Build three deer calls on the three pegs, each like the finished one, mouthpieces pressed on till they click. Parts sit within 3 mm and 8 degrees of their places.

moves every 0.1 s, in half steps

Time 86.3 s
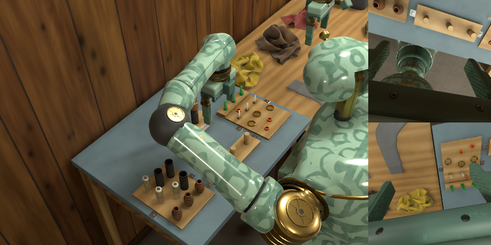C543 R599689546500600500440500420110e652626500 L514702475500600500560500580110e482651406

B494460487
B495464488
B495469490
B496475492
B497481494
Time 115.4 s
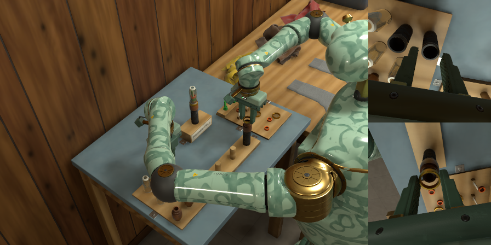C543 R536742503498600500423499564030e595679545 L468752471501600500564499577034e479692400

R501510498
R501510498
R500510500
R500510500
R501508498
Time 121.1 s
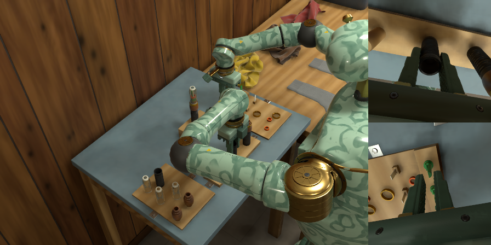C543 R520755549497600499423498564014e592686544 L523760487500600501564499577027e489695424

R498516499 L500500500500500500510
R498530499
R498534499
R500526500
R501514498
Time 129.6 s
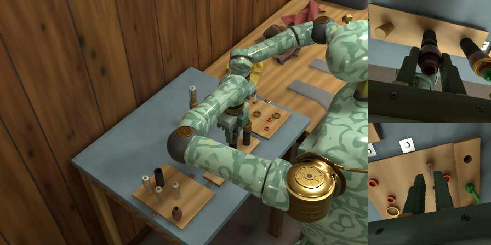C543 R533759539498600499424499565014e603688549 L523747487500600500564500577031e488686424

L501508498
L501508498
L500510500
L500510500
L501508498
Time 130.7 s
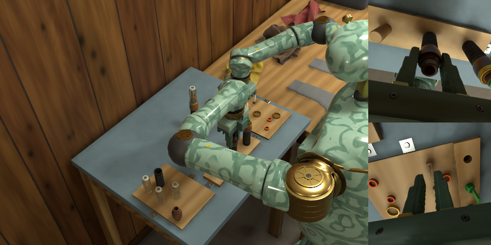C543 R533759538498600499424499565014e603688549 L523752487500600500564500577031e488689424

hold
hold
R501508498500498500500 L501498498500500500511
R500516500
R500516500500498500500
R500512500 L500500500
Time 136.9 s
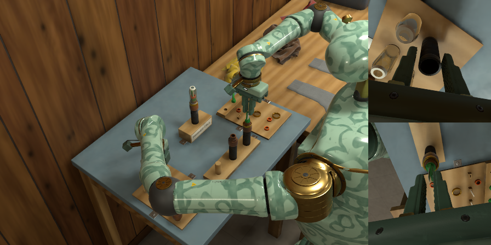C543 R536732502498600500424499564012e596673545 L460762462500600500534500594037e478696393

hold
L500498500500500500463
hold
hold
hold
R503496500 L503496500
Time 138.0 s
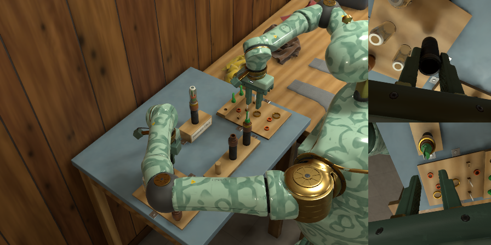C543 R543731510497600500424498564027e603672548 L472750464499600501543499590027e477690391

R548562559 L602450517498520499500
R545574554 L607460518498520499500
R543576550 L608468519500518497500
R541578549 L611478519500518497500
R539580547 L608488519500520497500
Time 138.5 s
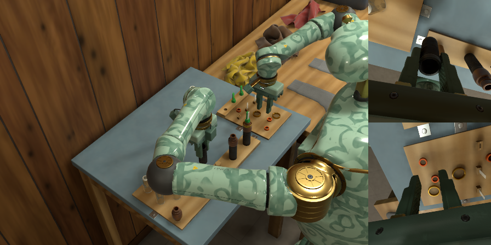C543 R554751524498600500424498565027e619681553 L500742469500600501558500582027e478683399

R538580546500500500500 L582506514498518499500
R534576541 L552518507500514500500
R524560531 L523516502e503520510
R514540518 L507506500501502498500
R507520508
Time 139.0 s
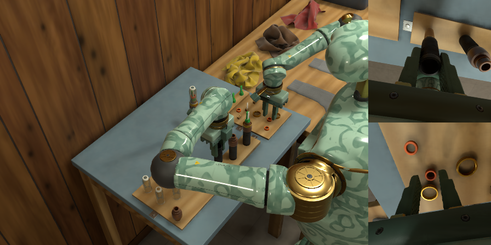C543 R561767533498600499424499565027e627689554 L510744470500600501564499577027e479685405

hold
hold
hold
L501510498
L501520498499500502500
L501520498
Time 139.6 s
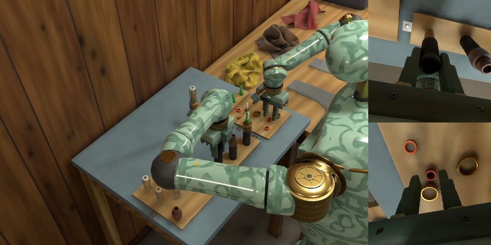C543 R561768533498600500424498565027e627690554 L510746470500600500564500577027e479687405

L501518498
L500528500
L500548500
L498566499
L500552500
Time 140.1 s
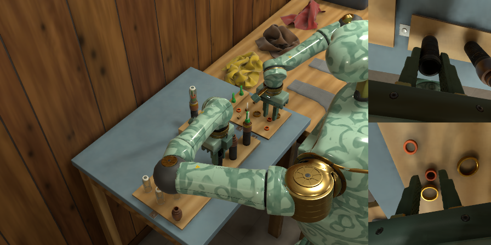C543 R561768533498600500424498565027e627690554 L510756470500600499564500577027e480692405

L501532498
L501516498
hold
hold
hold
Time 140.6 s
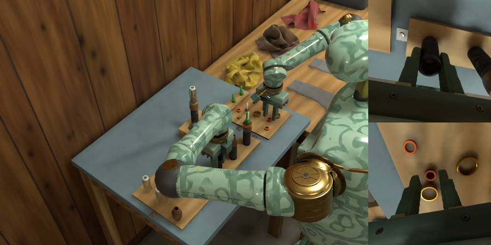C543 R561768533498600500424498565027e627690554 L510760470500600500564500577027e480695405

hold
R502508501 L503500500500500500510
R500518503
R500520500
R501516498
R500508500
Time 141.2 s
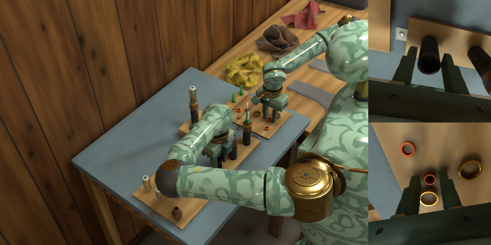C543 R561771533498600500424499565027e627692554 L510760470500600500564500577037e480696405

hold
hold
R501500498500500500473
hold
hold
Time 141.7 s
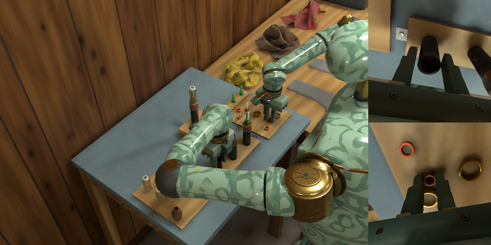C543 R561772533498600500424498565017e626692554 L510760470500600500564500577037e480696405

hold
R501496498 L501498498
R501480498 L501482498
R497458498 L500462500
R490432487 L498434499
R480414473 L495418494
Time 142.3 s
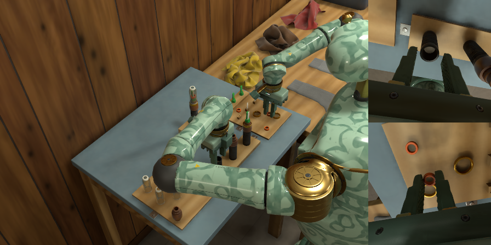C543 R559761531497600500424498565017e627688554 L510750470500600500564500577037e480690405

R470408460 L474436468
R462412454 L453468439500500500505e484486428
R457412447 L439490421e485504406
R457416445 L437502417e491510403
R456420442 L439510419
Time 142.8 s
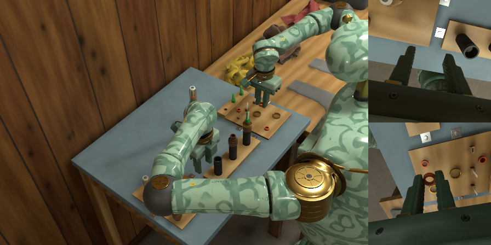C543 R549738518498600500424498564017e615677552 L496744453500600501564500576042e476686386

R453426439500500500500 L439514421
R447438435 L436516422
R446454432 L437522420
R460488450 L441530423
R479518474 L449534431
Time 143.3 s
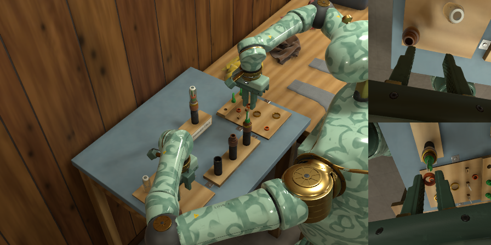C543 R537727503498600500423499564017e597670546 L479751433500600500564500576042e479689363

R493522492 L463534452500500500500
L479530474
L491518488
L498506496
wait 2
R501502498
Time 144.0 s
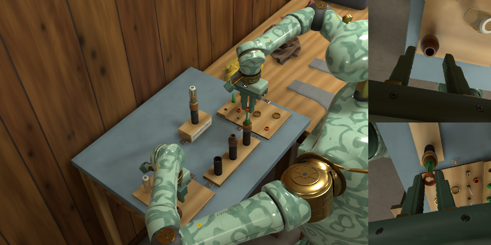C543 R536729503498600499423499564017e596672545 L475756428500600500564500577042e481691356

R503504500
R503506500
R500508500
R500508500
R500508500
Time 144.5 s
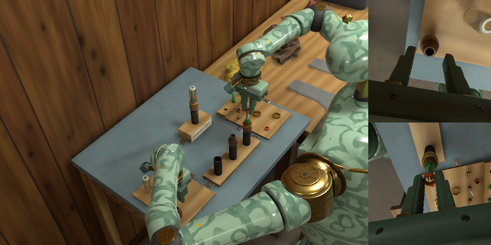C543 R536731503498600499424499564017e596673545 L475756428500600500564500577042e481691356

R500510500
R501510498
R501510498
R501510498
R503510500
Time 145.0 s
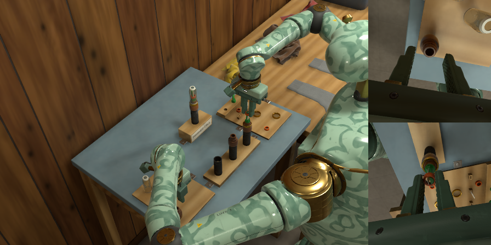C543 R536734503498600499424499564017e596675545 L475756428500600500564500577042e481691356

R502510501
R500510500
R500510500
R501510498
R501510498
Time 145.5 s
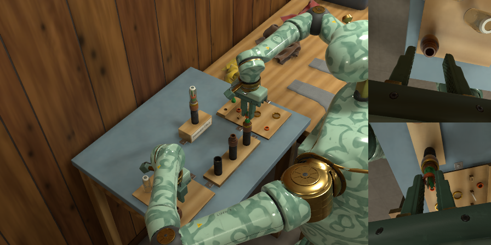C543 R536737503498600499424499564017e595676546 L475756428500600500564500577042e481691356

R501510498
R500510500
R500508500
hold
hold
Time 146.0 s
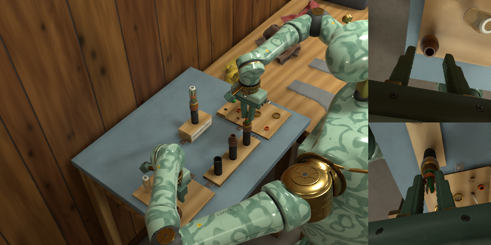C543 R536739503498600499424499564017e595677546 L475756428500600500564500577042e481691356

R503500500500500500510 L500512500
L500528500
L501542498
R500498500 L501548498
L501540498
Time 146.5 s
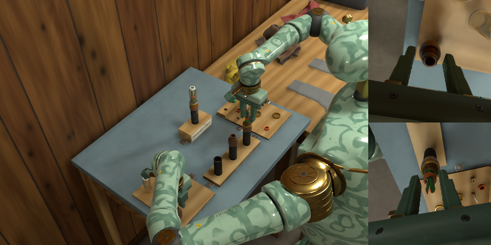C543 R536739503498600499424499564027e595677546 L475764428500600500564500577042e481695357

L500524500
hold
hold
hold
L501500498500500500460
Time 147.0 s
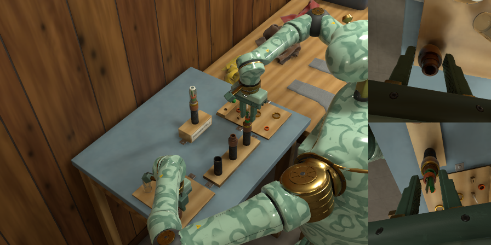C543 R536739503498600499424499564027e595677546 L475767428500600500564500577042e481696357

L503500500500500500460
L502498501500500500460
L500498500
R502490501 L503490502
R502474504 L508472509
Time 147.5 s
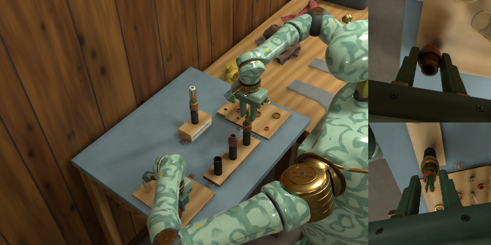C543 R536738503498600499424499564027e595677546 L475766428500600500564500577032e481696357

R510464523500500500513 L522454527
R522468554 L539442547
R529490577 L555440567
R531522586 L561444576
R531546586 L564450581
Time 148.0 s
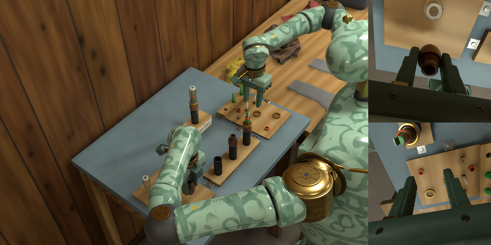C543 R542736520498600499423499564040e607674550 L488752443500600500564500577032e477691370

R530560580 L564456581500500500500
R527568573 L566460582
R525574569 L567464583500500500500
R521578561 L565474579
R519584552 L561484576
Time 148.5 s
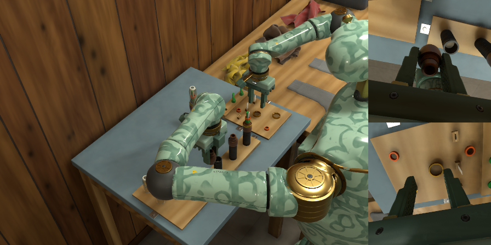C543 R549756538498600499424499565040e618683553 L505743465500600500564501577032e477685396

R512574537 L545500554
R506558519500498500500 L524518528
R502536507 L507522508
L501512498
hold
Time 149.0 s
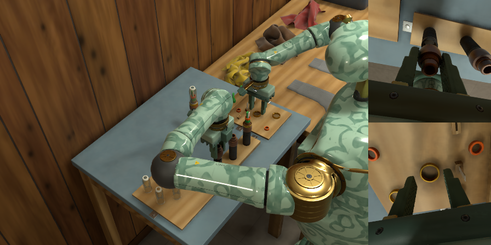C543 R550767542498600499423499564040e619690553 L510746470500600500564500577032e479686405

R501498498
L500500500
L498502499
L497504500
L497506500
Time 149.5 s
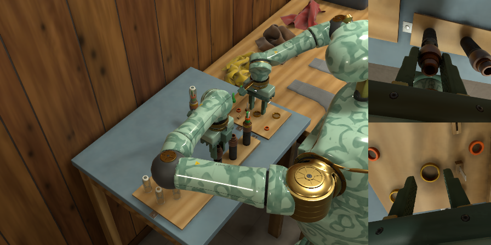C543 R550767542498600499423499564040e619690553 L509747471500600500564500577032e479686405

L500508500
L500508500
L500508500
L501508498
L501508498
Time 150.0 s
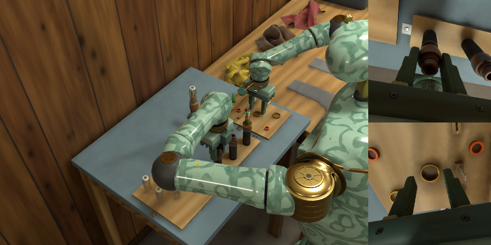C543 R550767542498600499423499564040e619690553 L509749471500600500564500577032e479688405

L501508498
L500508500
L500508500
L501508498
L501506498
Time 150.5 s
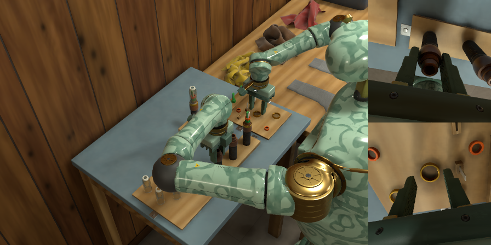C543 R550767542498600499423499564040e619690553 L509751471500600500564500577032e480689405

hold
hold
hold
R498510499 L500500500500500500510
R498520499
R498522499502500501500
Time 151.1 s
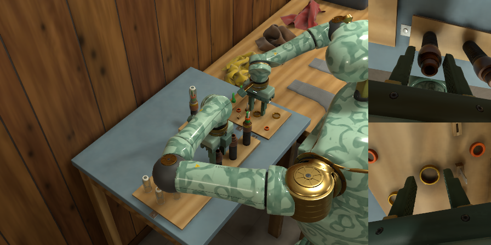C543 R550769542498600499423499564040e618691553 L509752471500600500564500577042e480690405

R500516497
R501508498 L503498500
hold
hold
R501500498500500500460
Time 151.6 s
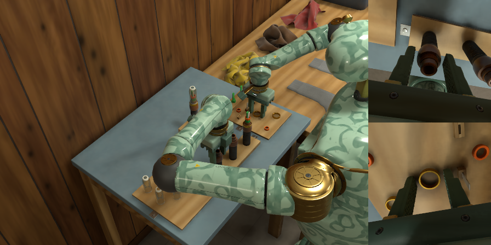C543 R550771542497600500423498564040e618692553 L509752471500600500564500577042e480690405

hold
hold
R500498500
R500494500 L501496498
R500478497 L501482498
R499454494 L500464500
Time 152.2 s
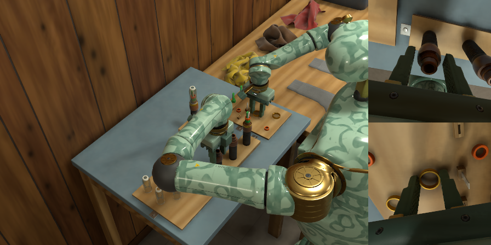C543 R550770542497600500423498564030e618691553 L509750471500600500564500577042e480689405

R494424488 L500438500
R491402478 L495422496e498454493
R485398464 L468446479
R477400450 L440484460500500500494
R468408436 L425516451
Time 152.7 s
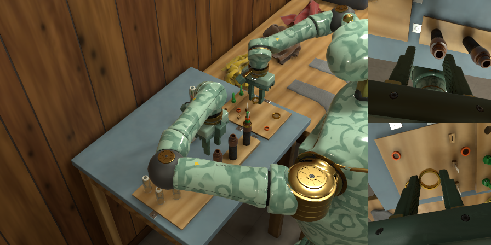C543 R547746535497600500423497564030e617680553 L503738467500600501564500576042e478681399

R465418426 L423530449
R461428418 L420536450
R459438414500502500500 L423540449
R455450406 L426542452
R452466401 L431540455
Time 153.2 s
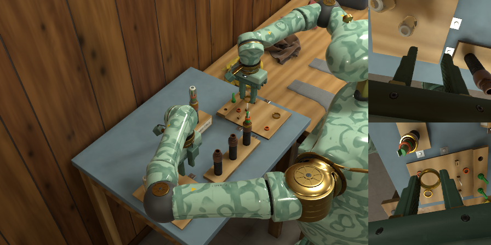C543 R536728513498600500424498564030e600670547 L482747454500600500564500576036e476688382

R452486401 L448532466
R452506401 L465526476
R459536414 L483514490
R466560429
R479566454
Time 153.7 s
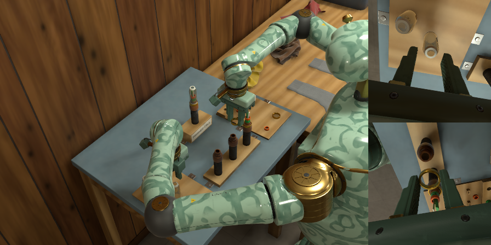C543 R524733489499600500424499564030e580674535 L474753449500600500564500577036e477692377

R490554480
R499532494
L503498500
hold
hold
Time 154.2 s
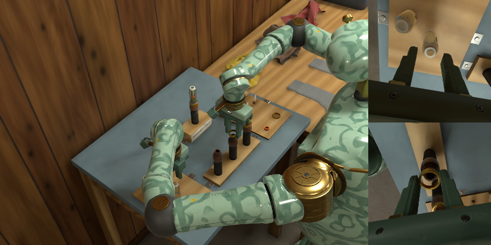C543 R523741486498600500424499564030e578678534 L474753449500600500564500577036e477692377

R500500500
R500504500
R500508500
R500510500
R500510500
R502512501
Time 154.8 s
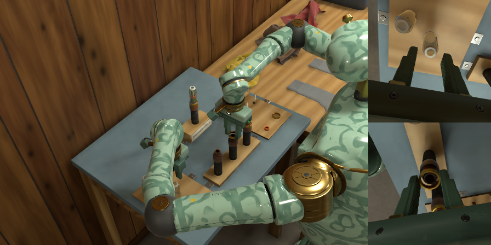C543 R522743487498600500424499564030e578680533 L474753449500600500564500577036e477692376

R502512501
R503510500
R501508498
R500506500
R500506500
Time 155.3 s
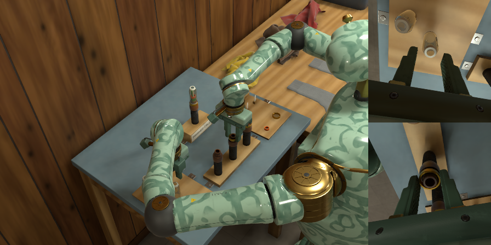C543 R522746487498600500424499565030e578681534 L474753449500600500564500577036e477692377

R500506500
R501506498
hold
hold
hold
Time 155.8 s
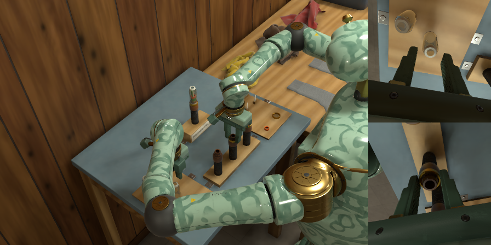C543 R522747487498600500424499565030e578682533 L474753449500600500564500577036e477692377

R500500500500500500510 L502512501
L503526500
L503540500
R503498500 L500546500
L501538498
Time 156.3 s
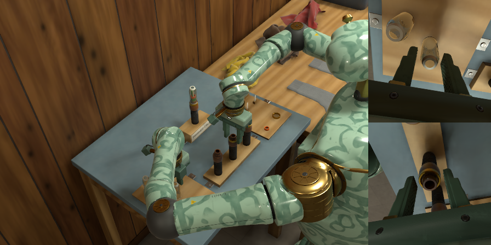C543 R522747487498600500424499564040e578682533 L474762449500600500564500577036e477696377

L503522500
L501510498
hold
hold
L502498501500500500464
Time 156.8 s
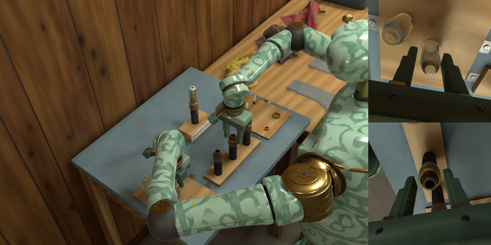C543 R522747487498600500424499565040e578682534 L474764449500600500564500577036e478697377

hold
hold
hold
R500496500 L500496500
R500482500 L505478504
R502464504 L511456508
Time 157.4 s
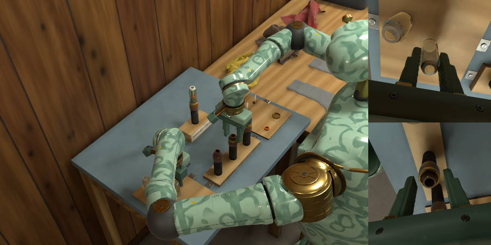C543 R522745487498600500424499564040e578681534 L475761449500600500564500577026e477697378

R503448522 L528430523
R507446548500500500474 L545416537
R508466576e540484533 L557414548
R509492594 L563418555
R509510602 L567424561
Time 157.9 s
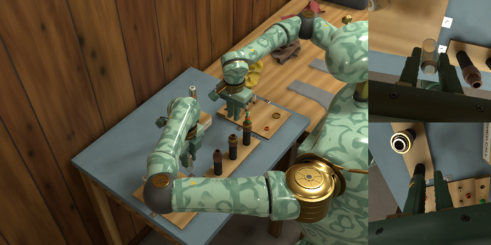C543 R524736504497600499424498564014e586676540 L488740461499600500564500576026e476686387

R507514603 L570428563
R509520602 L573434563
R510524600 L573436565
R510526600 L575440567500498500500e528456579
R508528599500498500500 L577442568e536460582
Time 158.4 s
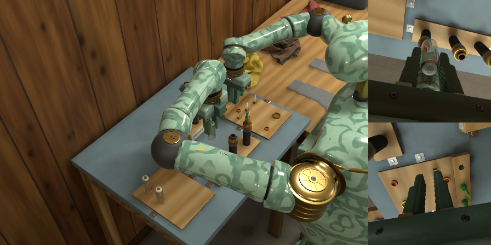C543 R526742532498600500423498564014e597678546 L508723478500600500564500577026e481672408

R508530599 L578446569
R508532596 L578452569
R506534595 L581458571
R507536588 L583464573
R505534566 L578484569
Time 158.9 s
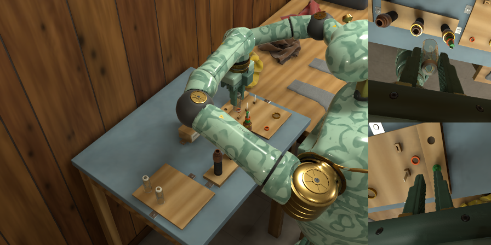C543 R528752556498600499423499564014e600683548 L529712496500600499564501577026e496661430

R503526540 L568506559
R500514517 L542528537
R499504504 L518542513e505534516
L502548501e492540507
L498548499
